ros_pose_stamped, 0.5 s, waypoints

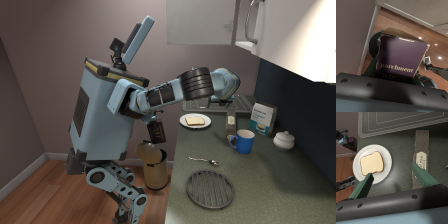R 530 -315 1073, 33 53 -78, 84 -54 -1, 94. L 438 271 690, 15 -8 -99, -53 -85 -1, 49. Camera -198 -950 1475, 48 77 -42, 84 -54 -2
right_pose: {position: {x: 0.5302, y: -0.3147, z: 1.0725}, orientation: {x: -0.829, y: -0.449, z: -0.289, w: 0.165}}
right_gripper: {position: 0.0943}
left_pose: {position: {x: 0.4378, y: 0.2706, z: 0.6896}, orientation: {x: 0.958, y: -0.275, z: 0.083, w: 0.019}}
left_gripper: {position: 0.0492}

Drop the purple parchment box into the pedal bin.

right_pose: {position: {x: 0.5708, y: -0.3707, z: 1.0347}, orientation: {x: -0.877, y: -0.352, z: -0.305, w: 0.122}}
left_pose: {position: {x: 0.4366, y: 0.3025, z: 0.5455}, orientation: {x: 0.989, y: -0.148, z: 0.023, w: 0.005}}
left_gripper: {position: 0.0464}
